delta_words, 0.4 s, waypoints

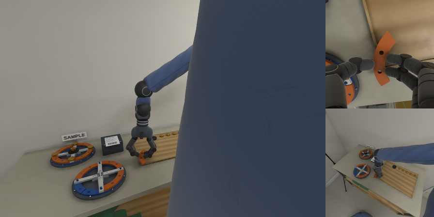R -119 453 694, -7 100 -4, 99 8 7, 21, tips 0 -22 159, 15 22 160, -15 21 160. Base. Camera 491, 0 26 97, 100 1 0

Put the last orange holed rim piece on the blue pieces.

R left 63 up 39 near 65 ccw 21 tipright 1 close 15t500507497i500494498m500494498 B500500500
